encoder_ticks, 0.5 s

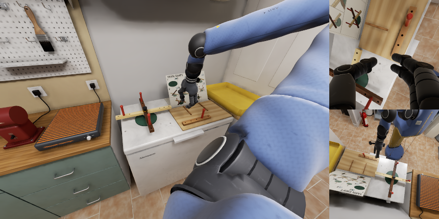R joints 25 128 -24 137 -65 9 -41, 420 -637 206, 20 -22 -95, -95 19 -24, 35, tips 0 -29 177, 15 28 178, -15 28 178. Torso joints 607. Base. Head -49 35. Camera 111 -74 589, 54 -61 -58, -75 -66 0
2328,3508,1769,3611,1309,2147,1585,35,0,-29,177,15,28,178,-15,28,178,607,0,0,2048,1495,2447

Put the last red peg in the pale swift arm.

2396,3526,1596,3484,1304,2245,1509,33,0,-29,176,15,27,178,-15,27,178,607,0,0,2048,1496,2447
